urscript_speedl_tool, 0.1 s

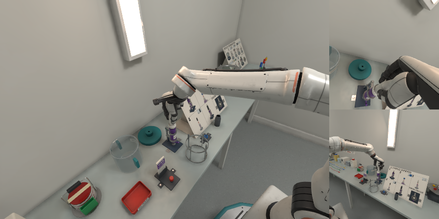R -6 490 565, 2 100 -1, -34 1 94, 17, tips 22 48 175, 33 86 177, 8 87 177, -14 58 81, -31 58 74. Base. Camera 702, -5 60 79, 100 9 0

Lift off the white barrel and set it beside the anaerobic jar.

speedl(in_tool([-0.004, -0.003, -0.005, 0.02, -0.03, -1.10]), a=5)
rq_move(250)
set_thumb([-0.005, -0.021, 0.016])
set_index([0.000, 0.000, 0.000])
set_middle([0.001, 0.018, 0.015])
set_ring([0.000, 0.000, 0.000])
set_little([0.000, 0.000, 0.000])
set_base([0.000, 0.000, 0.00])
